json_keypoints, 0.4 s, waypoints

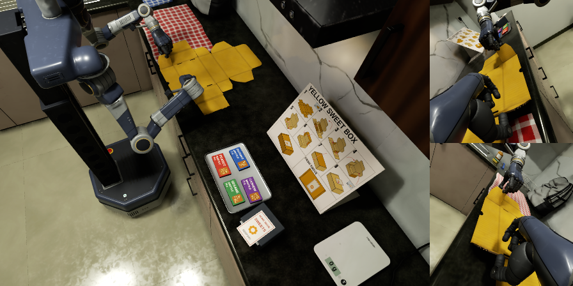R 423 -130 53, 5 23 -97, 18 96 24, 15, tips 17 27 103, 17 70 107, 6 43 74, -10 40 66, -21 39 60. L 422 146 52, 4 -24 -97, -17 96 -24, 17, tips 16 -24 104, 17 -70 108, 6 -43 75, -10 -41 66, -21 -39 60. Base. Camera 129 -1045 1067, 24 48 -84, 90 -44 0
{"right": {"points": [417.2, -157.7, 169.2, 420.0, -146.6, 48.5, 426.2, -113.3, 56.8], "thumb": [16.7, 26.5, 103.0], "index": [17.2, 69.7, 107.2], "middle": [6.0, 43.2, 74.2], "ring": [-9.5, 40.3, 66.3], "little": [-21.4, 39.4, 59.7]}, "left": {"points": [417.2, 174.5, 168.6, 419.2, 164.0, 47.7, 425.7, 128.4, 56.6], "thumb": [16.5, -24.2, 104.1], "index": [16.9, -69.7, 107.6], "middle": [6.1, -43.2, 74.7], "ring": [-9.8, -40.6, 66.3], "little": [-21.5, -39.2, 59.8]}, "base": [0.0, 0.0, 0.000]}

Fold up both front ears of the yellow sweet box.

{"right": {"points": [417.0, -143.4, 176.4, 420.1, -129.9, 56.2, 427.1, -100.1, 63.9], "thumb": [18.2, 29.6, 104.5], "index": [17.1, 69.1, 107.4], "middle": [6.0, 43.3, 73.7], "ring": [-9.5, 40.3, 66.2], "little": [-21.3, 39.5, 59.7]}, "left": {"points": [417.9, 159.7, 176.2, 420.4, 146.1, 56.0, 427.4, 116.1, 63.7], "thumb": [17.4, -29.1, 104.2], "index": [16.7, -69.2, 107.6], "middle": [6.0, -43.7, 74.7], "ring": [-9.8, -40.1, 65.9], "little": [-20.9, -39.0, 60.1]}, "base": [-0.1, -0.1, 0.000]}
